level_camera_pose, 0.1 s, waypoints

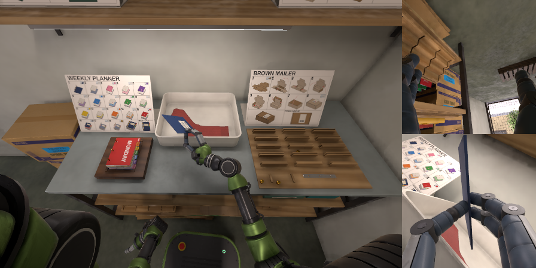R -58 559 435, -55 -29 78, 69 -69 23, 0, tips 0 -8 144, 12 6 146, -12 5 146. L -350 1062 89, -48 87 14, -52 -16 -84, 126, tips 0 75 145, 12 -74 147, -12 -74 147. Base. Head 6 53. Camera 1522, 0 80 61, 100 0 0
R485640359445471578569431523000t500500500i500500500m500500500 L412765272452587514448484416126t500500500i500500500m500500500 B500500500 E500500

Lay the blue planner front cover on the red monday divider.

R461641355421476557544414526001t500520489i500483491m500481491 L413765272452586513449484416126 E495498
